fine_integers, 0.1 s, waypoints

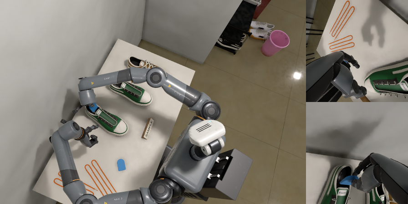R 640 2 157, -32 -2 -95, 86 -42 -28, 0, tips 17 35 124, 24 57 125, 6 45 63, -14 43 56. L 515 129 171, -20 -74 -64, 35 -67 66, 37, tips 17 -10 124, 27 -83 125, 6 -44 75, -13 -40 66. Base. Camera 227 271 1452, 9 -34 -93, -84 -53 11
64043,167,15680,-24905,-15913,4213,0,1702,3521,12350,2440,5719,12493,560,4493,6304,-1358,4301,5621,51520,12940,17137,22821,3102,-4132,3697,1675,-988,12379,2681,-8274,12528,560,-4395,7485,-1312,-4030,6642,0,0,0

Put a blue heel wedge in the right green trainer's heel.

63775,162,12181,-24780,-15476,4425,0,2010,4676,11981,2343,4660,12115,560,4495,6295,-1338,4310,5623,51491,12916,17188,22824,3056,-4108,3742,1677,-1008,12380,2697,-8290,12529,560,-4397,7496,-1322,-4029,6652,4,0,-8
